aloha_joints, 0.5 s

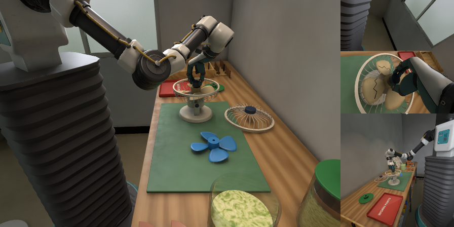R joints 22 39 90 77 -102 -71, 443 -356 178, 1 1 -100, 15 99 1, 24, tips 14 26 124, 24 66 126, 6 63 125, -10 43 56, -22 42 51. Torso joints 433. Base. Camera -258 -802 490, 66 57 -49, 63 -77 -5
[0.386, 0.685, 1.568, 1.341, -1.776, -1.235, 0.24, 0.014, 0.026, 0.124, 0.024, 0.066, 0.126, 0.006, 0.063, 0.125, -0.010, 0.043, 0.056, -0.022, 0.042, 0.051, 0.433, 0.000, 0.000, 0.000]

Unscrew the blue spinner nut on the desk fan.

[0.176, 0.805, 1.782, 1.289, -1.422, -0.754, 0.44, 0.015, 0.017, 0.124, 0.024, 0.076, 0.126, 0.006, 0.075, 0.125, -0.010, 0.041, 0.059, -0.021, 0.040, 0.053, 0.433, 0.000, 0.000, 0.000]
